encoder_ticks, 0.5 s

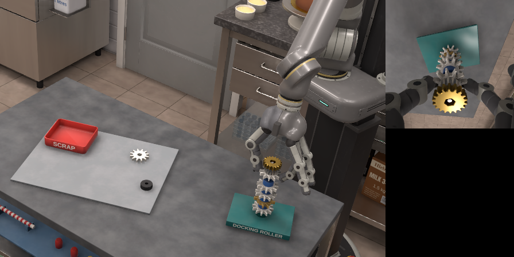R joints -42 17 -17 117 -4 43 -103, 517 225 171, 16 7 -98, -38 93 0, 46, tips 0 -36 176, 30 99 175, 0 34 178, -30 105 172. Torso joints 841. Camera 1533 1015 1154, -56 -60 -57, -78 62 10
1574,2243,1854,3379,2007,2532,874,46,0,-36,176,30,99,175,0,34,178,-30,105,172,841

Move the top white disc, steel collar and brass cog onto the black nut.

1601,2184,1842,3320,1943,2669,818,32,0,-21,172,30,97,175,0,12,171,-30,101,174,841
